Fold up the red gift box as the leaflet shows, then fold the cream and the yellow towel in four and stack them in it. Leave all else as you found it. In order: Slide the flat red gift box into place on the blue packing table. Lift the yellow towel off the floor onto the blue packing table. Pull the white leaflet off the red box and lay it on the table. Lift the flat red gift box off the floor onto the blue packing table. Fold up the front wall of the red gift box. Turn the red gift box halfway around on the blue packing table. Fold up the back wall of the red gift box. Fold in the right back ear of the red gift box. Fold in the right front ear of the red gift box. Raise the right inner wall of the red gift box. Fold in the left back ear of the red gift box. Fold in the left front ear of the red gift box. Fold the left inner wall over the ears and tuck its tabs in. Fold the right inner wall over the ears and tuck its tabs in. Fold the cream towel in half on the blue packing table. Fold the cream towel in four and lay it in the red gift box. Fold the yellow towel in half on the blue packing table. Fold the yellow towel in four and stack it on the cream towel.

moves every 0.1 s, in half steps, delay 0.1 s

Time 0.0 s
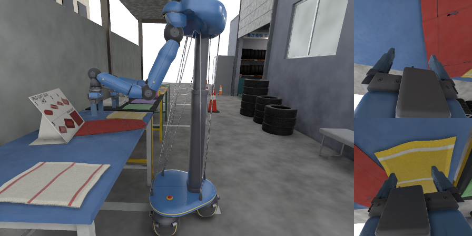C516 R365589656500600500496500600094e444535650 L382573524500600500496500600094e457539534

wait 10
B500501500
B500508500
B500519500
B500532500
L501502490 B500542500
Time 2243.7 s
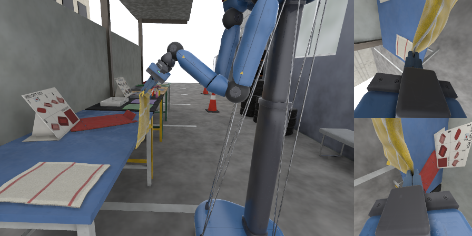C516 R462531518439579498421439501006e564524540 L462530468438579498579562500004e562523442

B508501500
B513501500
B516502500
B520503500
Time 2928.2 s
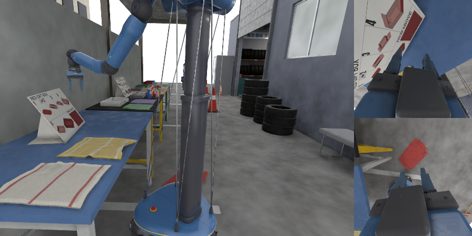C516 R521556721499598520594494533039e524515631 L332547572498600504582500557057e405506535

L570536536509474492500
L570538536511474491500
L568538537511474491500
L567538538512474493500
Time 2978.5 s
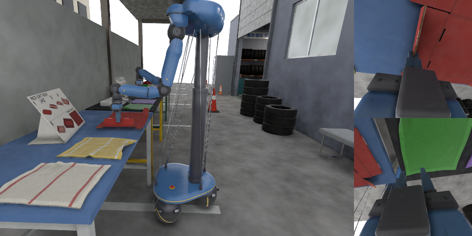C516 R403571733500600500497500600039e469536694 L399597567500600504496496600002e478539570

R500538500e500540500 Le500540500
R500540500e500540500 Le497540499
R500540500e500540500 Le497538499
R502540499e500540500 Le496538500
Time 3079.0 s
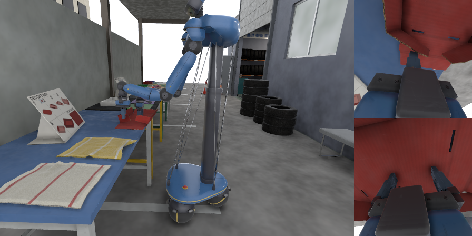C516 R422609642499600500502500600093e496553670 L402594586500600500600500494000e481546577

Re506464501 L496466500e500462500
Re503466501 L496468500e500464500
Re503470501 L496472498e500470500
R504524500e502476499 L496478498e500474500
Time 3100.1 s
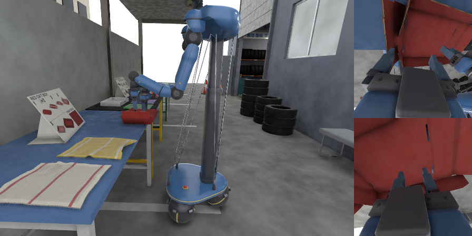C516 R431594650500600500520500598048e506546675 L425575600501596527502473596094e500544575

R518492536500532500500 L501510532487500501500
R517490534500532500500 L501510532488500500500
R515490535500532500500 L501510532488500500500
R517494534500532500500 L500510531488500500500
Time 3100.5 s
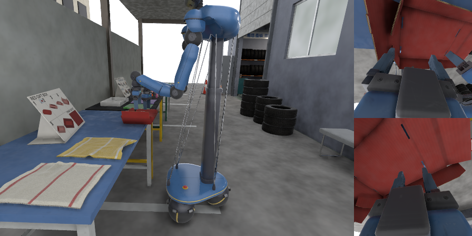C516 R435592658500600500543500590048e511546677 L425577607500599517502483599094e499543578

R519494533500532500500 L500512531488500500500
R520496532502532499500 L500514531488500500500
R519496530502532499500 L501516528490500499500
R521498529500532500500 L501522523491500501500
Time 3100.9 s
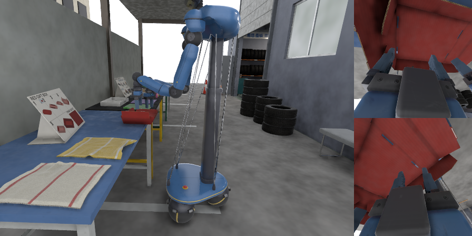C516 R439591665501600500564499577048e516547679 L425580613501600508502492600094e497543582

R523500528500532500500 L502528518491500501500
R523502528500532500500 L501532513493500500500
R522502527501530502500 L501534509496500500500
R523502528503532501500 L500534504
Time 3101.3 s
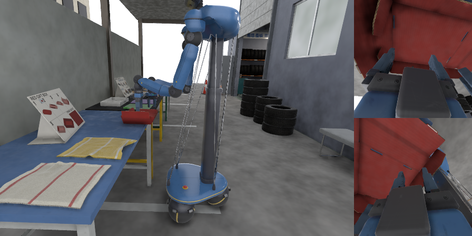C516 R443591671500600500579500561048e520547680 L425586616500600503502497600094e497542583

R524500527502532499500 L501536502497500499500
R524500527500532500500 L501536502
R523502528500532500500 L499534503498500501500
R523502528500532500500 L501536502498500501500
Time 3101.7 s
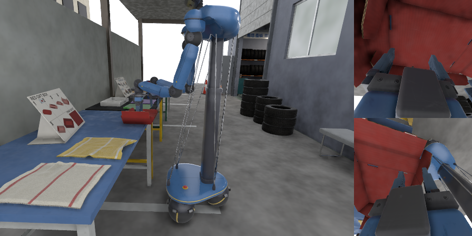C516 R449591678500600500593499537048e528547680 L425595617501600501502499600094e498542584

R523500528500532500500 L501536502
R524500527500530500500 L500536500
R523502526502530499500 L500534500
R519502523502528499500 L502530499
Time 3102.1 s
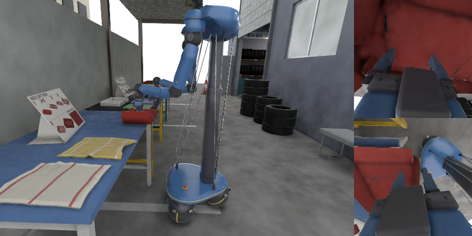C516 R454591684501600500599499514048e533546679 L426603617501600500502500600094e498542584

R515502519500522500500 L500524500
R511500514500516500500 L500518500
R509500511500512500500 L500512500
hold
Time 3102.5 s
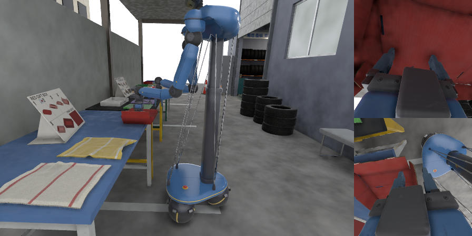C516 R457592687501600500600499500048e535546678 L426607617500600500502500600094e498542584

L500502500
hold
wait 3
L503498501
L504496500
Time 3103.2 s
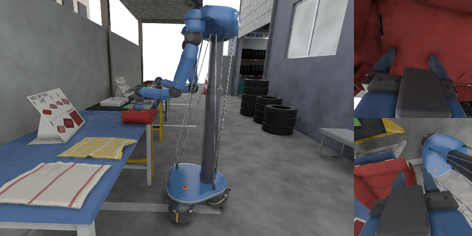C516 R457592687501600500600499499048e535546678 L426608617500600500502500600094e498542584

hold
hold
hold
L500506500
L500514500
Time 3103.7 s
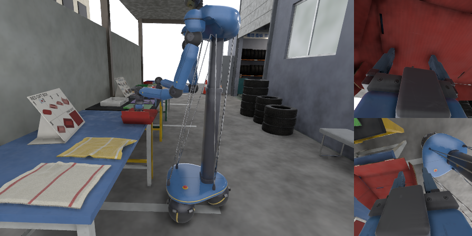C516 R457592687501600500600499499048e535546678 L426607617500600500502500600094e498543584

L500520500
L500518500
R500500500 L502522499
hold
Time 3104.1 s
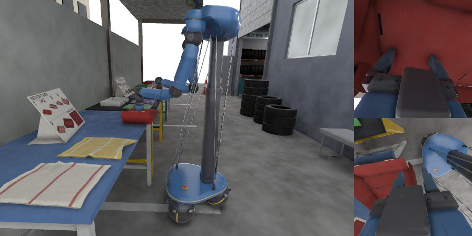C516 R458591687500600500600500500048e535546678 L426609617500600500502500600094e498542584

L502524499
L502526499
hold
hold
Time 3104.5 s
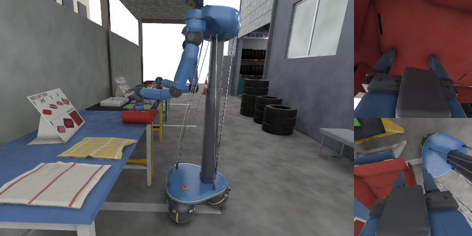C516 R458591687500600500600500500048e535546678 L426609617500600500502500600094e498542584

L502524499
hold
hold
R493520500500502500500
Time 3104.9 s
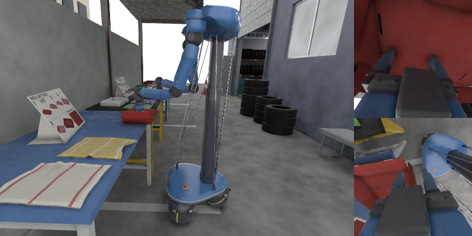C516 R458591687500600500600500499048e535546678 L426609617500600500502500600094e498542584

R492542498501504502500
R494550499
R496548500
R496544500
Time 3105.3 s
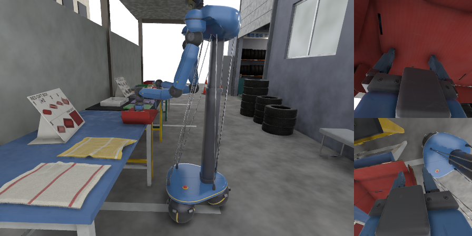C516 R457600687500600501600500498048e536546678 L426609617500600500502500600094e498542584

R496538500
R496532500
R496526500
R497516499
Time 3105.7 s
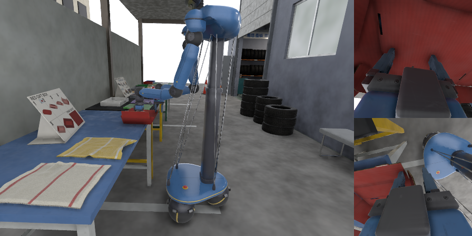C516 R457607687500600501600500498048e536546678 L426609617500600500502500600094e498542584

R494506499
R488502500499498498500
R479502501499496498500
R474502500500492500500
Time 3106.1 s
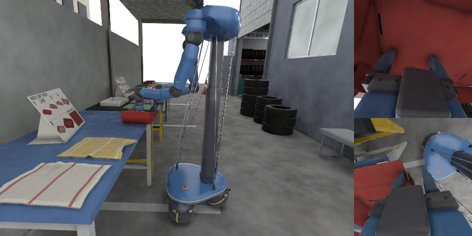C516 R457609687500600501600500498048e535546678 L426609617500600500502500600094e498542584

R474502500500488500500
R476500499500484500500
R476498496499482498500
R474494493499478498500
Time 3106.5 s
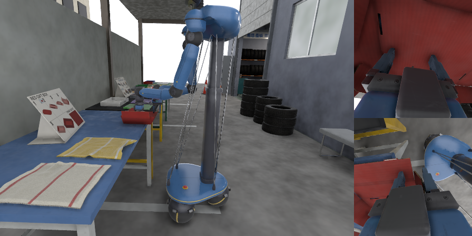C516 R452609687499600501600500507048e531546679 L426609617500600500502500600094e498542584

R475490490500474500500
R474486486500470500500
R470484483500468500500
R471484480500466500500
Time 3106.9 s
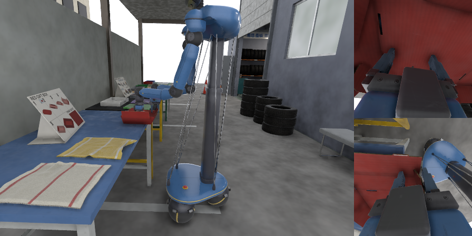C516 R447606685500600500596500526048e527547679 L426609617500600500502500600094e498542584

R474484478499466498500
R475484476499466498500
R477488474502466499500
R480492472500466500500
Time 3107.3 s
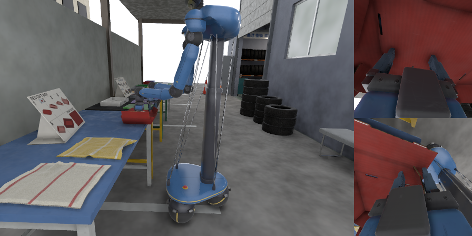C516 R441602679500600500585500553048e520547680 L426609617500600500502500600094e498542584

R483494473499466498500
R485498472499466498500
R486500471500468500500
R491502482500480500500
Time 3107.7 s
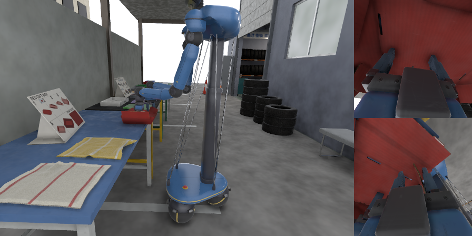C516 R439600673500600500568500574048e517547679 L426609617500600500502500600094e498542584

hold
hold
hold
hold
R496504500
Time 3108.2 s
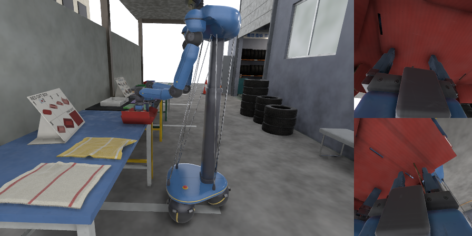C516 R438600671500600500563500577048e517547679 L426609617500600500502500600094e498542584

R494504502
R493504500
hold
R496502500
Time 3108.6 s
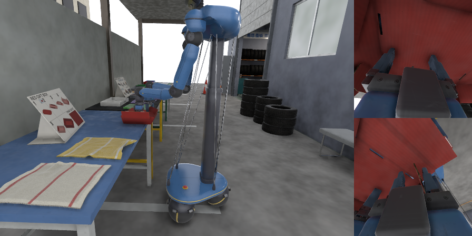C516 R438601671500600500563500577048e517547679 L426609617500600500502500600094e498542584

hold
R499502498500494500476
R504502491500482500500
R505502482502472499500
R500502474501466497500
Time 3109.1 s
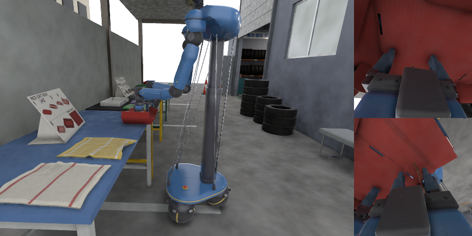C516 R439601670499600500556500583048e518547679 L426609617500600500502500600094e498542584

R495502470499464498500
R495502470500464500500
R498502471500464500500
R499502472499464498500
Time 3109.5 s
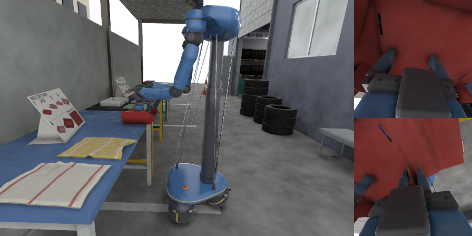C516 R439601664499600501531499595024e517547679 L426609617500600500502500600094e498542584

R500502474499464498500
R503502475500464500500
R505502478500466500500
R506502480499468498500
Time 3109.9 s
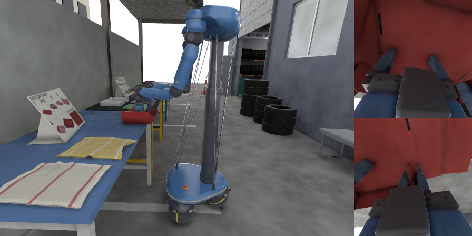C516 R440601658499600501504499600024e517547678 L426609617500600500502500600094e498542584

R506502480499468498500
R506502480500470500500
R507502481500474500500
R509502485499478498500
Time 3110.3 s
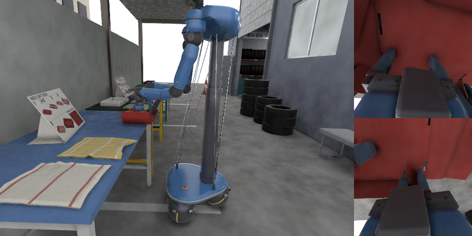C516 R442601654499600501480499598025e518547679 L426609617500600500502500600094e498542584

R505502490499484498497
R500502493499494498507
R498502497499500498500
hold
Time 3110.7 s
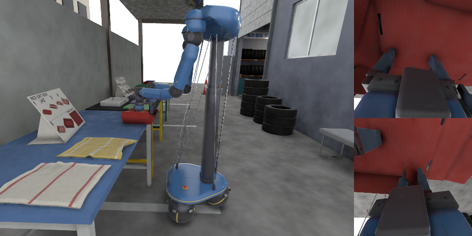C516 R444601652499600501470499596025e518547679 L426609617500600500502500600094e498542584

hold
hold
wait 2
R493498500497508499523
R489492505497514499500
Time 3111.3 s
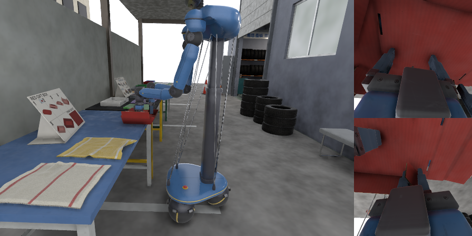C516 R443601652499600501472499596039e518547679 L426609617500600500502500600094e498542584

R484488512499518498500
R478482518499522498500
R477472527500526500500
R479464534500526500500
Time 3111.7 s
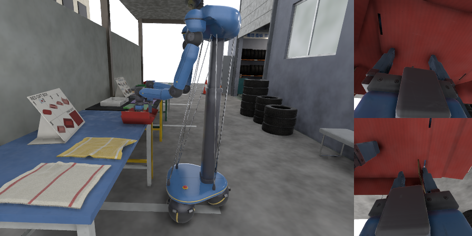C516 R440596656500600500488500599048e516547678 L426609617500600500502500600094e498542584

R485460540500510500500
R489460542500492500500
R485468540501478497500
R478480536501470497500
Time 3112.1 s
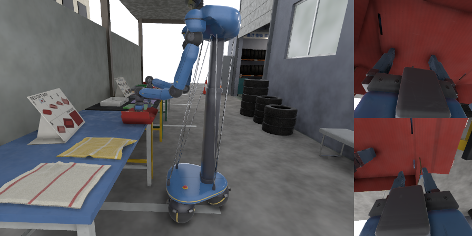C516 R438587665500600500485500599048e514547678 L426609617500600500502500600094e498542584

R469490529502466499500 L503526501
R461498525500466500500
R457502522500466500500
R457504522502466499500
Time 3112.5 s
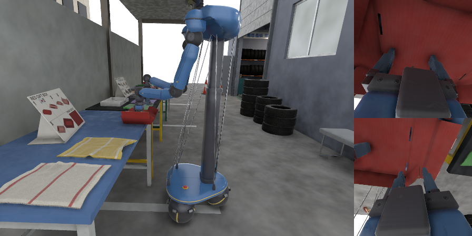C516 R431586671500600500460500592048e507546678 L426609617500600500502500600094e498542584

R457502522502466499500
R459502521500466500500
R459502521500466500500
R459502521500466500500
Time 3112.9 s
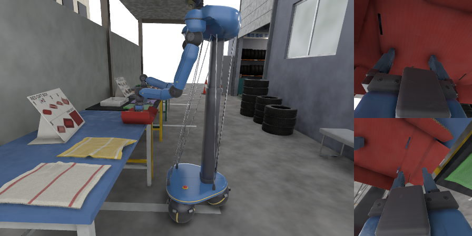C516 R422586675500600500438500578048e500544679 L426609617500600500502500600094e498542584

R460504523500466500500
R459504521500466500500
R460506518500466500500
R463510516500466500500
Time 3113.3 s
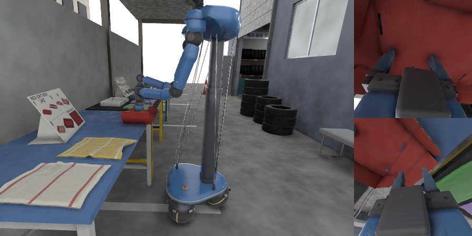C516 R414586680500600500419500559048e492542680 L426609617500600500502500600094e498542584

R463512516500466500500
R463510516500468500500
R463512516502468499500
R463512516502466499500
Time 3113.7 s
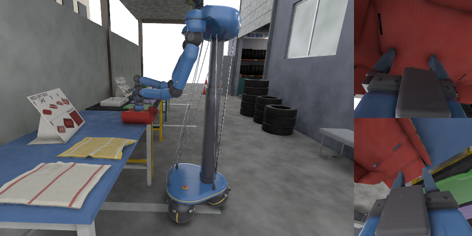C516 R407588683500600500407500536048e485540681 L426609617500600500502500600094e498542584

R463510516500466500500
R463510516500466500500
R469510515500470500500
R474508512500476500500
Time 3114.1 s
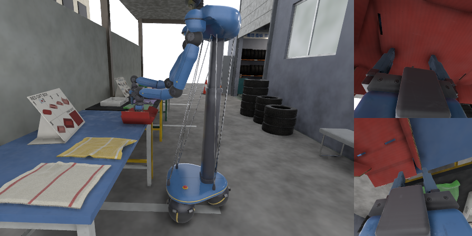C516 R401590686500600500401500514048e480537682 L426609617500600500502500600094e498542584

R479508508500484500500
R483506506500488500500
R489504505
hold
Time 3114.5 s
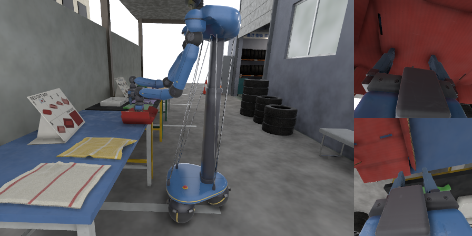C516 R397591688500600500400500502048e476535683 L426609617500600500502500600094e498542584

hold
R497504499500500500500
R497508499
R499526498
R501546497
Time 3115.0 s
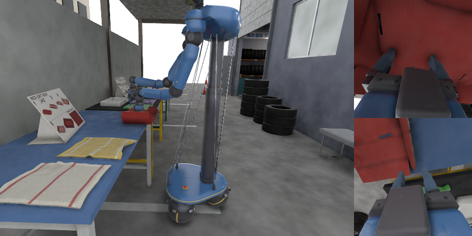C516 R397591688500600500400500502048e476535683 L426609617500600500502500600094e498542584

R499554498
R496552500
R496546500
R497540502
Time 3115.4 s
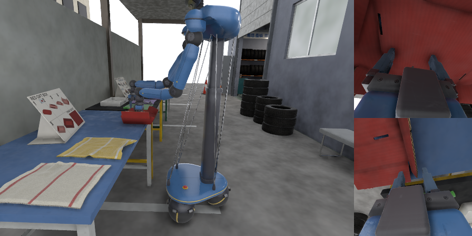C516 R398601688500600500400500502048e476535683 L426609617500600500502500600094e498542584

R497534502
R496526500
R496516500
R497508499
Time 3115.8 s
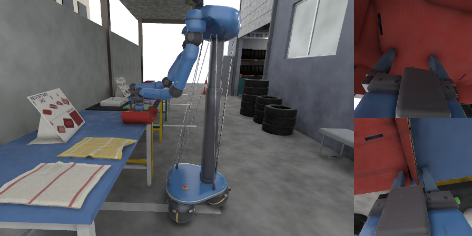C516 R398609688500600500400500502048e475535683 L426609617500600500502500600094e498542584

R504506500
R513504499500504500500
R519504500500508500500
R519504500499512498500
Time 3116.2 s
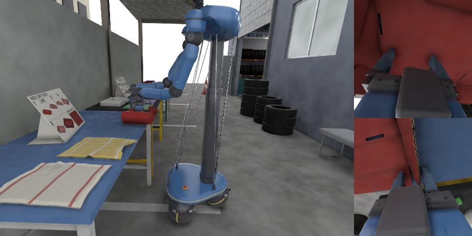C516 R400609688500600501400500504048e479537682 L426609617500600500502500600094e498542584

R519504500499516498500
R518502498500518500500
R517496494500522500500
R519492488499526498500
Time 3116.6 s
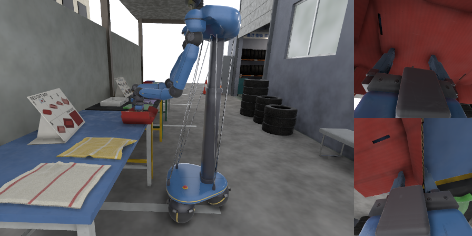C516 R405608687499600501401499517048e484539682 L426609617500600500502500600094e498542584

R521488484499530498500
R524486482499532498500
R528486477499534498500 L502526499500500500500
R520484475500534500500
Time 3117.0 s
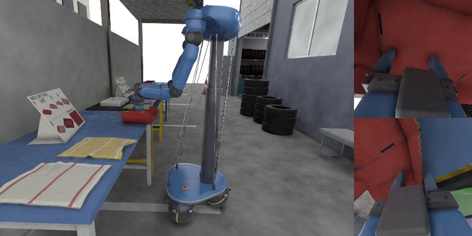C516 R410605684500600500408500539048e490542681 L426609617500600500502500600094e498542584

R516486476499534498500
R512490474499534498500
R511494472500534500500
R511496472500534500500
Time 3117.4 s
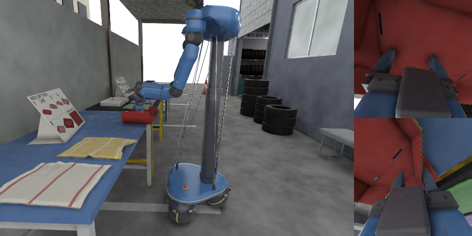C516 R414602678500600500421500562048e494543679 L426609617500600500502500600094e498542584

R507498470499534498500
R503502472499532498500
R501502483500520500500
hold
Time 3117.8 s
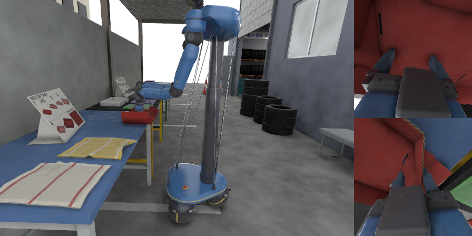C516 R417601672500600500439500579048e496543678 L426609617500600500502500600094e498542584

hold
hold
R491504489499514498489
R488504477499528498500
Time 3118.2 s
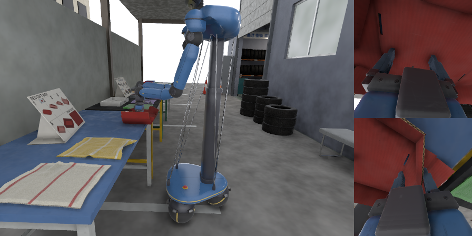C516 R416601671500600500443500582048e496543678 L426609617500600500502500600094e498542584

R491502468500534500500
R497502466500534500500
R497502466500536500500
R496502467499536498500
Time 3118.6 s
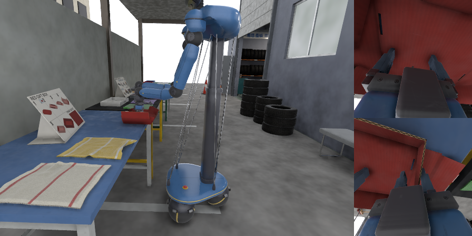C516 R416601664499600500467500594037e495543676 L426609617500600500502500600094e498542584

R492502469499536498500
R487504473500536500500
R485502476500536500500
R486502478499536498500
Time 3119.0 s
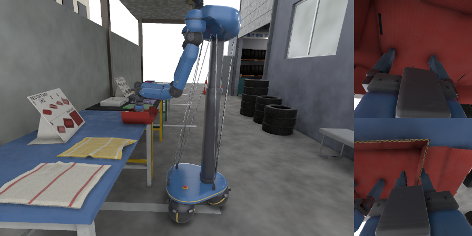C516 R415601658500600500491500600037e493542674 L426609617500600500502500600094e498542584

R483502477499536498500
R482502478500536500500
R482502483500534500500
R483502487500532500500
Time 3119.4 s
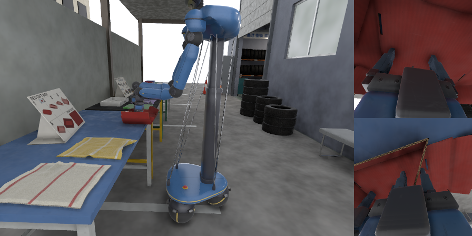C516 R412601653500600500522500598037e489541672 L426609617500600500502500600094e498542584

R484502489500528500500
R486504490500524500500
R491502494500516500500
R494502499
